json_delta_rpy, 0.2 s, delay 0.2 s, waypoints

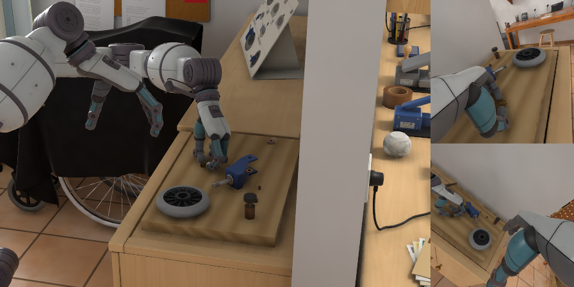R 647 -250 260, 0 0 -100, 100 0 0, 119, tips 21 -14 152, 30 130 154, 6 130 155. L 800 4 28, -14 -17 -98, -63 78 -5, 9, tips 24 -38 133, 26 -79 135, 9 -54 93. Camera 984 -1634 916, -9 89 -45, 100 10 0

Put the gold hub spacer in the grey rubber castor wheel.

{"right": {"position": {"x": 0.1, "y": -0.1, "z": 0.0}}, "left": {"position": {"x": -0.7, "y": -0.6, "z": -2.0}, "grip": 0.02, "thumb": {"thumb_x": -0.4, "thumb_y": -5.2, "thumb_z": -0.3}, "index": {"index_x": 0.0, "index_y": 5.0, "index_z": 0.0}, "middle": {"middle_x": 0.0, "middle_y": 0.0, "middle_z": 0.2}}}
